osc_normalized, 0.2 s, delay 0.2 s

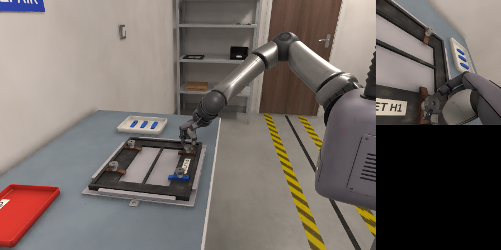R 516 -150 42, -1 0 -100, 94 -34 -1, 11, tips 12 23 104, 13 56 104, 5 38 52, -9 36 47. Base. Camera 178 555 458, 40 -83 -40, -90 -44 0

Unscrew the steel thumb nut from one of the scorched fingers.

[0.000, 0.000, 0.000, 0.004, -0.002, 0.088, 1.00, 0.003, -0.020, 0.006, 0.000, 0.012, 0.006, 0.000, 0.000, 0.000, 0.000, 0.000, 0.000, 0.000, 0.000, 0.000]
